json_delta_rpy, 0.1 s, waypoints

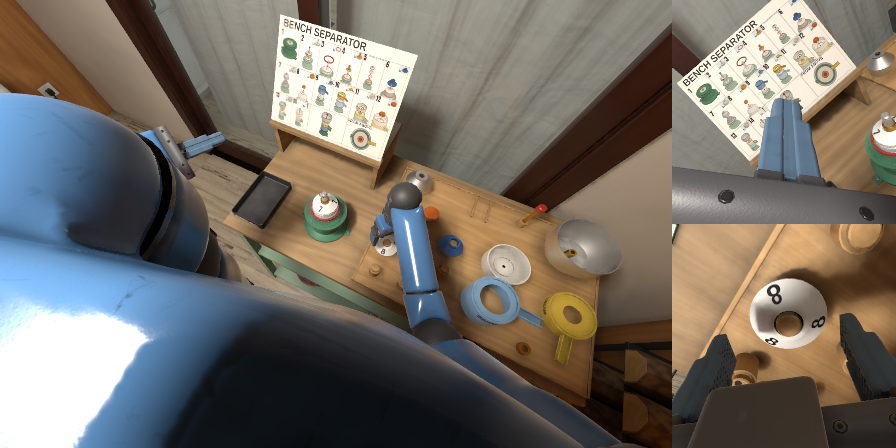R 456 33 92, 0 0 -100, 70 -71 0, 86. L 323 410 453, 92 -33 -21, -39 -63 -67, 0. Base. Camera 86 27 852, 40 20 -90, 45 -89 0

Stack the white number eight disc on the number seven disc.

{"right": {"position": {"x": -0.1, "y": -3.8, "z": -8.7}, "rotation": {"roll": 0.1, "pitch": -0.3, "yaw": -0.4}, "grip": 0.91}, "left": {"position": {"x": -0.1, "y": 0.4, "z": 0.1}}, "base": {"forward": -0.3, "left": 0.1, "turn_left": 0.0}}
